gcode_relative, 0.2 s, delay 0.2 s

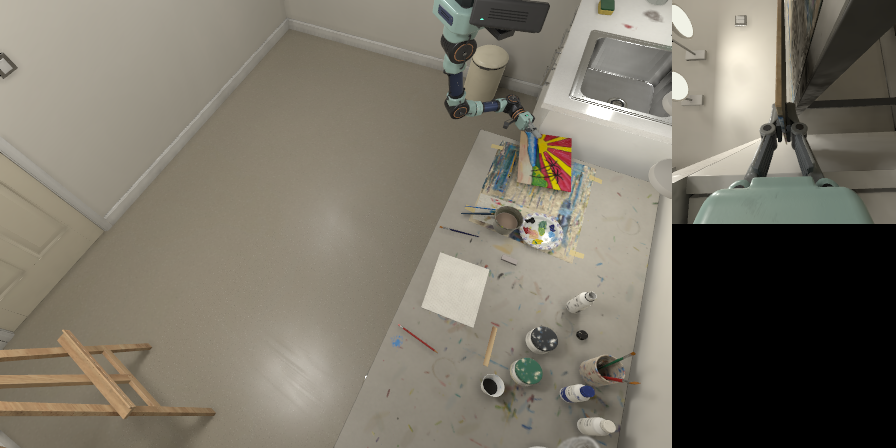R 294 350 27, 100 -5 -1, -1 0 -100, 3. Base. Camera 1096 -912 1451, -47 13 -87, 38 92 -7

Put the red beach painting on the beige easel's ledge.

G91 G1 X-14.0 Y-22.4 Z30.4 A0.0 B-0.1 C-1.8 S0.4
